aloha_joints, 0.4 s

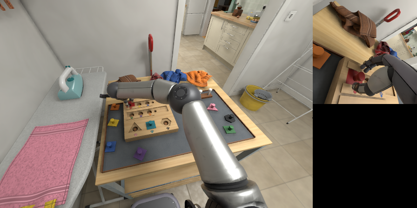R joints 108 3 60 67 -101 -71 95, 618 35 918, 1 -1 -100, 90 -44 1, 36, tips 12 15 104, 20 64 105, 5 64 105, -8 34 54. Torso joints 728. Base. Head -12 47. Camera 129 -18 1401, 67 -15 -73, -21 -98 0
[1.878, 0.046, 1.044, 1.174, -1.764, -1.236, 1.651, 0.45, 0.012, 0.015, 0.104, 0.020, 0.064, 0.105, 0.005, 0.064, 0.105, -0.008, 0.034, 0.054, 0.728, 0.000, 0.000, 0.000, -0.216, 0.816]

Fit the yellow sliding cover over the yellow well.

[1.892, 0.058, 1.084, 1.176, -1.766, -1.273, 1.627, 0.45, 0.012, 0.015, 0.104, 0.020, 0.064, 0.105, 0.005, 0.064, 0.106, -0.008, 0.034, 0.055, 0.729, 0.000, 0.000, 0.000, -0.217, 0.816]
